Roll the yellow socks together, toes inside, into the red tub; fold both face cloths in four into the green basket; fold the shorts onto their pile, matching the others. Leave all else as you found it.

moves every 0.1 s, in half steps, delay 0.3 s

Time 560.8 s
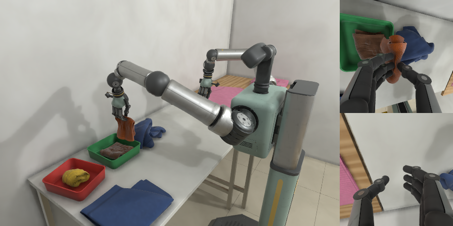C524 R561646631495600493437491423032t500474645i523523647m500524646r477523647e638568626 L434638542507595531554471579004t500511645i523485646m500489646r477485646e489569468

hold
L503498496
hold
hold
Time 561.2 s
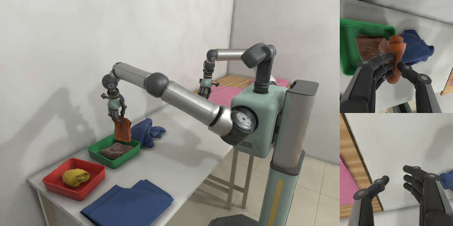C524 R561646631495600493437491423032t500474645i523523647m500524646r477523647e638568626 L431639541507594533554469578004t500511645i523485646m500489646r477485646e489571470

hold
hold
hold
hold
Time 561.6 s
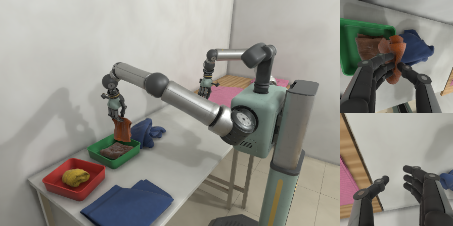C524 R561646631495600493437491423032t500474645i523523647m500524646r477523647e638568626 L431639541507594533554469578004t500511645i523485646m500489646r477485646e489570469

hold
hold
hold
hold
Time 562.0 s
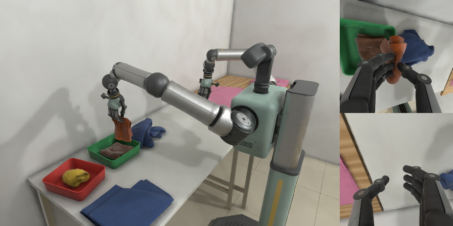C524 R561646631495600493437491423032t500474645i523523647m500524646r477523647e638568626 L431639541507594533554469578004t500511645i523485646m500489646r477485646e489570469

hold
hold
hold
hold
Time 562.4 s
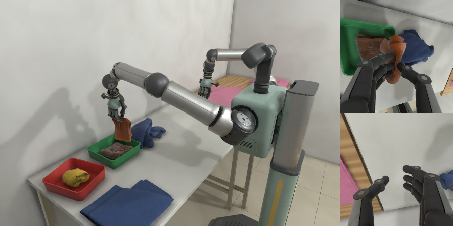C524 R561646631495600493437491423032t500474645i523523647m500524646r477523647e638568626 L431639541507594533554469578004t500511645i523485646m500489646r477485646e489570469

hold
hold
hold
hold
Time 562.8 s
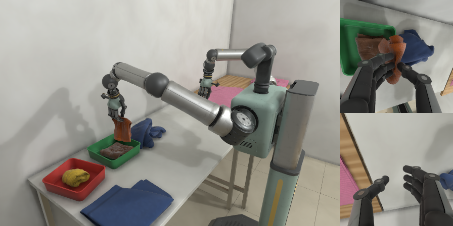C524 R561646631495600493437491423032t500474645i523523647m500524646r477523647e638568626 L431639541507594533554469578004t500511645i523485646m500489646r477485646e489570469

hold
hold
hold
hold
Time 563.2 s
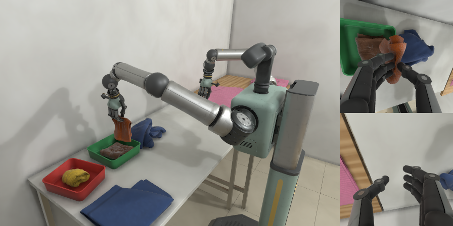C524 R561646631495600493437491423032t500474645i523523647m500524646r477523647e638568626 L431639541507594533554469578004t500511645i523485646m500489646r477485646e489570469

hold
L501506497501500497500
L500516496502500495500
L499526494505502493500
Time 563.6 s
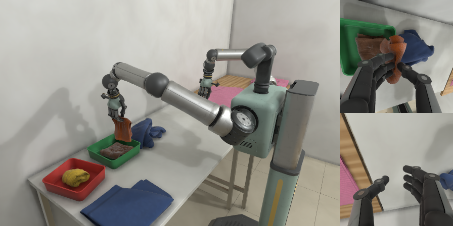C524 R561646631495600493437491423032t500474645i523523647m500524646r477523647e638568626 L431639541507594533554469578004t500511645i523485646m500489646r477485646e489570469

L497530495507502492500
L496532493507500492500
L497532490507500492500
L495530489508500494500
